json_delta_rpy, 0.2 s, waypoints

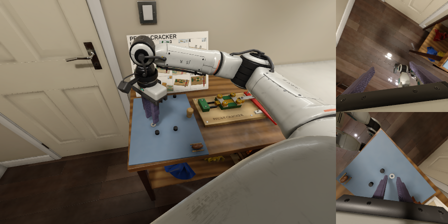R 468 -152 61, 0 0 -100, 96 29 0, 32. L 347 349 190, 0 0 -100, 33 -94 0, 128. Base. Head -29 46. Camera 140 -40 444, 61 -34 -72, -49 -87 0

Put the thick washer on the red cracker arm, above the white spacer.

{"right": {"position": {"x": 0.1, "y": -0.9, "z": -4.6}}, "left": {"position": {"x": 0.0, "y": 0.1, "z": 0.0}}}
